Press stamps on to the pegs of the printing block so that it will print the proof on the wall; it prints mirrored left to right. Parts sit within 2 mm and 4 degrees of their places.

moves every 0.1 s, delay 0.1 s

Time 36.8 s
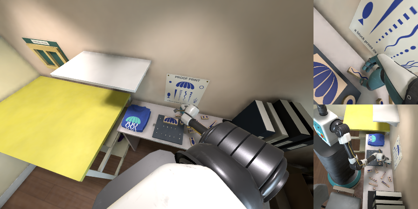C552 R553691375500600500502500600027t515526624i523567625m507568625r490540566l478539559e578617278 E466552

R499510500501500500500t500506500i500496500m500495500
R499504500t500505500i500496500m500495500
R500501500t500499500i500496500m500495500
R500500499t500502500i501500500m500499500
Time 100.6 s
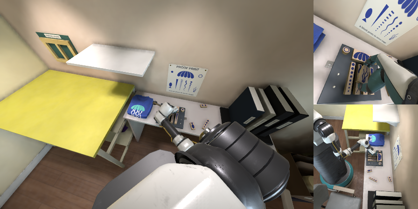C552 R523683370500600499553501585056t515512624i524583625m507582625r490543556l478542551e543632276 E466552

R461500499500481500500
R469505499500484501500
R478510499500489501500
R489513499
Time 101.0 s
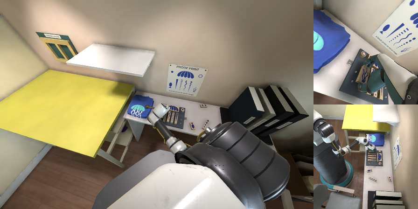C552 R509684370501600499530501595056t515512624i524583625m507582625r490543556l478542551e534633274 E466552

R496511499501498500500
R500507499
R500503499
hold
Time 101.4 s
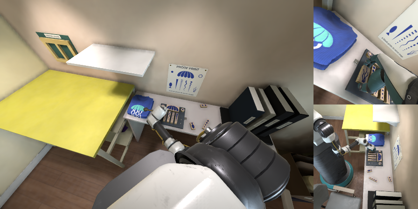C552 R506689370501600499525500597056t515512624i524583625m507582625r490543556l478542551e533633273 E466552

hold
hold
R499500499501500500500
R499501498
R500503498501499499500
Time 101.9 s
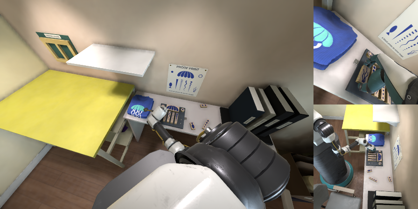C552 R506689370500600500525500597056t515512624i524583625m507582625r490543556l478542551e533633273 E466552

R500503499
R500504499
R499504499
R500507499t502518498
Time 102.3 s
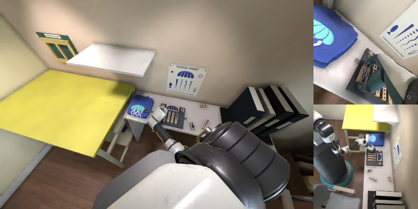C552 R506691370501600501524499597056t515512624i524583625m507582625r490543556l478542551e533633273 E466552

R500509498
R501508497
hold
hold
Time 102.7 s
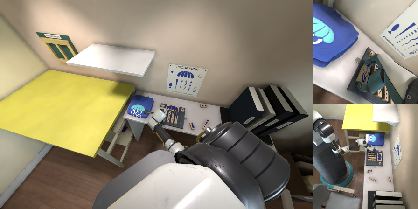C552 R506693370501600502524498597056t515512624i524583625m507582625r490543556l478542551e532633273 E466552

R500503498
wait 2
R500502498t501509499i500496500m499495499
R500500499t500499500i500499500m500499500
Rt500498500i500502500m500502500
R499499499t500496500i500504500m500504500
R499497499t500496500i500505500m500505500
